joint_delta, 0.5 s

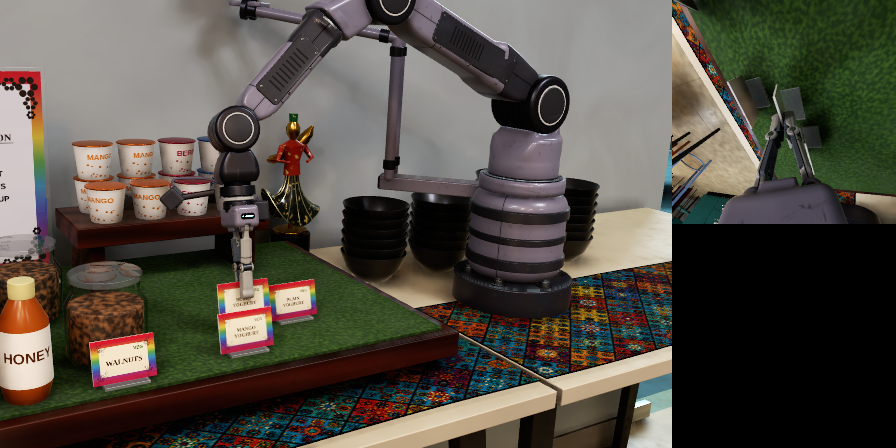R joints 43 60 76 20 45 -10, 438 -337 874, 18 16 -97, -71 -67 -24, 1. Camera 1342 -11 1203, -94 -22 -25, -23 97 4

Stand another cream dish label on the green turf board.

R491436531490530524499
